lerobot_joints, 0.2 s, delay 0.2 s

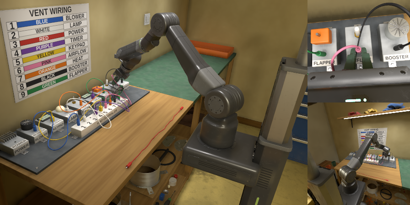R joints 22 63 54 22 32 -36, 765 -302 85, 57 -1 -82, -3 -100 0, 12. Torso joints 503. Base. Camera -54 988 695, 35 -83 -43, -90 -42 7
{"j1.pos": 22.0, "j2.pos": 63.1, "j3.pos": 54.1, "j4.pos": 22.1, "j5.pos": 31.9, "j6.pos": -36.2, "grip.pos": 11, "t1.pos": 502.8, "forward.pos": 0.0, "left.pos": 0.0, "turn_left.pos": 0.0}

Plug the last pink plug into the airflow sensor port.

{"j1.pos": 20.9, "j2.pos": 62.6, "j3.pos": 55.6, "j4.pos": 21.7, "j5.pos": 30.6, "j6.pos": -35.1, "grip.pos": 0, "t1.pos": 502.8, "forward.pos": 0.1, "left.pos": 0.0, "turn_left.pos": 0.0}
